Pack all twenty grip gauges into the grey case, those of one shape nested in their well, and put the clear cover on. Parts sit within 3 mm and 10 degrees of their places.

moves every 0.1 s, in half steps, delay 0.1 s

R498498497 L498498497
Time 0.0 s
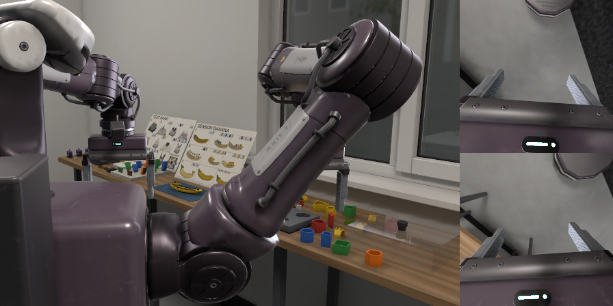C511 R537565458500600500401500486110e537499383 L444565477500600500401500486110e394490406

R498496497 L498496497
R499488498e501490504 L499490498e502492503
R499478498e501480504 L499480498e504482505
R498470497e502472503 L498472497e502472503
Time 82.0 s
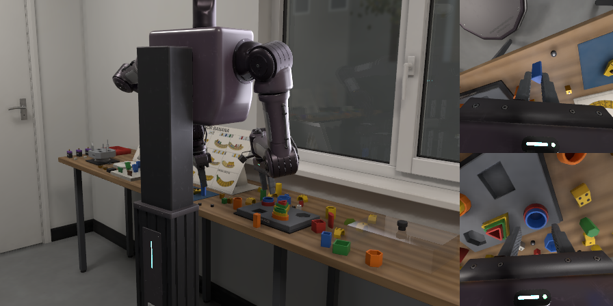C511 R539617677516598507460500592051e538567584 L476613683517598505473500596017e400510702

hold
hold
hold
B500500499
B500503491
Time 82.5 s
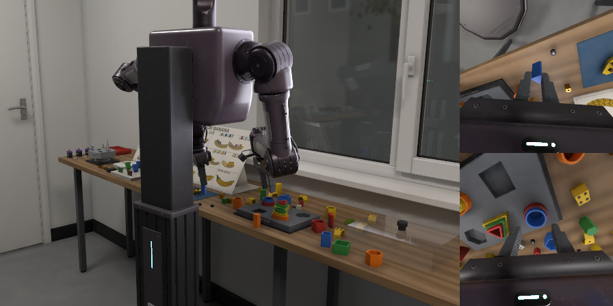C511 R539617677516598507460500592051e538567584 L476612683517599504473500596017e400510702

B501508477
R499498498 B502513462
B503518449
B503521439
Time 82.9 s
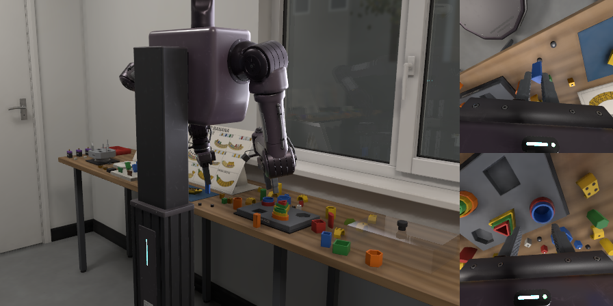C511 R543617674517598506468500595051e536567582 L481612685517599503482500598017e405510709

B504523433
B504523432
B504521436
B503519443
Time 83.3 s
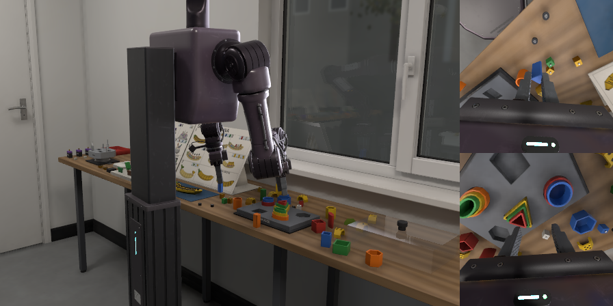C511 R551617668518598502485500599051e527567578 L492612689517599500499500600017e424510727

B502516453
B501511467
B501505484
hold
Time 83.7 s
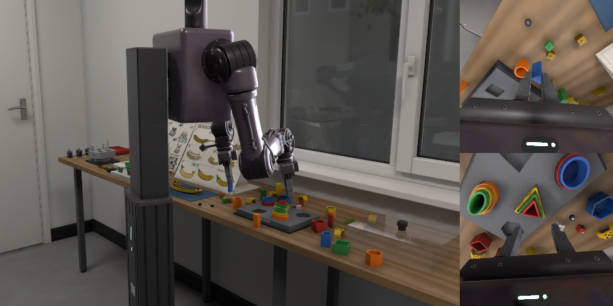C511 R557617661518598500501500600051e519567575 L502612691517599497515500599017e440510739

hold
hold
hold
R500498497 L499498498
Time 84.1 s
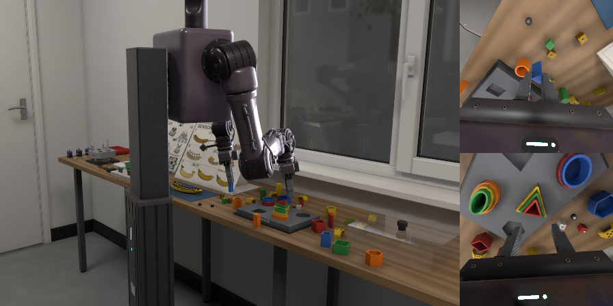C511 R557617660518598500501500600051e519567575 L502612690517599497515500599017e441510739

R503498483500502500500 L502494496500498500500
R509500464500506500500 L509488491500496500500
R520500436500510500500 L520484483500494500500
R528498413500512500500 L536484474500490500500
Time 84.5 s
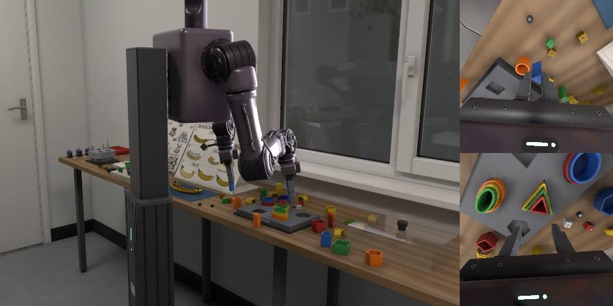C511 R559617655518598499504500600051e519568572 L503610690517599497513500599017e441510739

R534498399500514500500 L548488468501490502500
R534498397500514500500 L556492462503490500500
R534500397500514500500 L560496460502490499500
R533500395500514500500 L558498458500490500500
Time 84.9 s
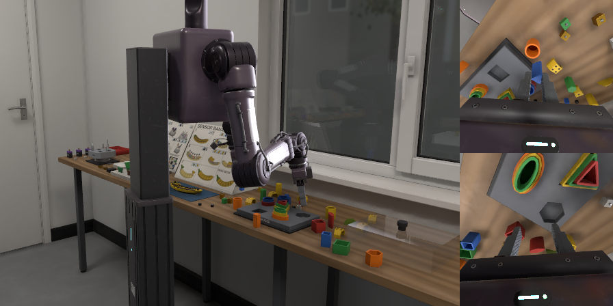C511 R567616634517598498514500599051e514569558 L515608682517599499505500600017e455516738

R533498395500514500500 L558498458500488500500
R533498395499514498500 L561498458500488500500e581520476
R533498395499514498500 L560498460500490500500
R534500397500514500500 L560498460500490500500
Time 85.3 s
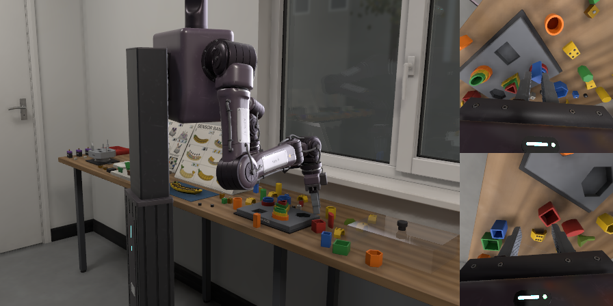C511 R574616611517598496524500597051e505568548 L528608674517599501496500600017e473522733

R532500398500514500500 L558498458500490500500
R531498399497514500511 L557500459502490499500
R530500405497514500500 L555500463500490497500e561502461
R528508416500514500500 L550500467499490498500e560486464
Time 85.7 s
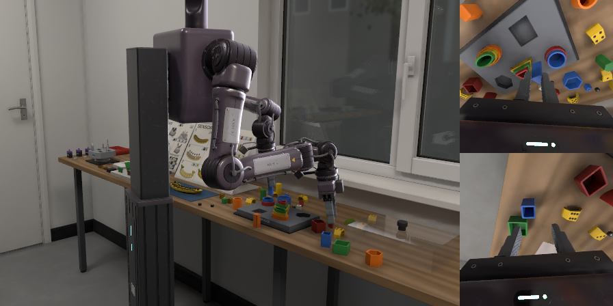C511 R582616588516598494535500594051e495567548 L542608665517599502488500599017e489526725

R518522443500514500500 L542502472500490500500e549488469
R508536470499514498500 L529504479500490500500e533500474
R503536488499510498500 L518504487500492500500
R499526498500506500500 L508504494499494498500
